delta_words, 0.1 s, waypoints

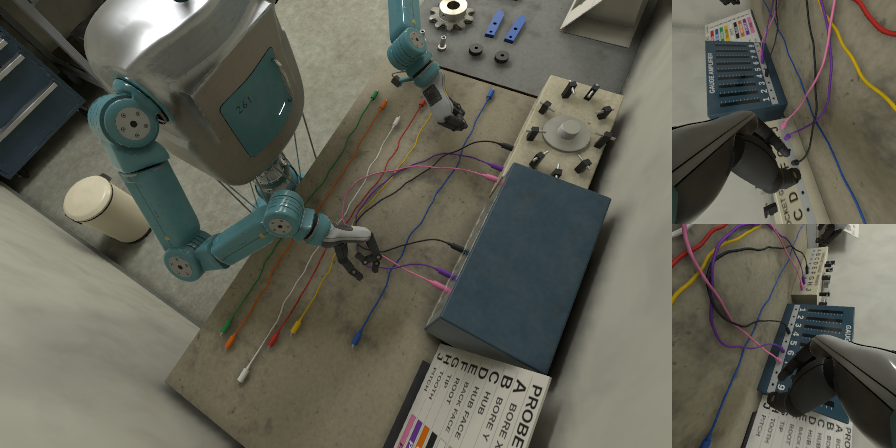R -28 707 179, 28 69 -67, 90 5 43, 10, tips 15 29 124, 15 65 126, 6 43 74. L 225 724 567, 74 67 6, -4 -4 100, 11, tips 15 -28 124, 15 -65 125, 6 -43 74. Base. Camera 821, -12 92 38, 99 13 0

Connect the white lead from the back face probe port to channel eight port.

R left 69 near 39 tipaway 1 cw 12 tipright 1 close 1t500500500i500500500m500500500 L left 39 down 1 away 15 tipnear 2 ccw 12 open 1t500500500i500500500m500500499 B500500500
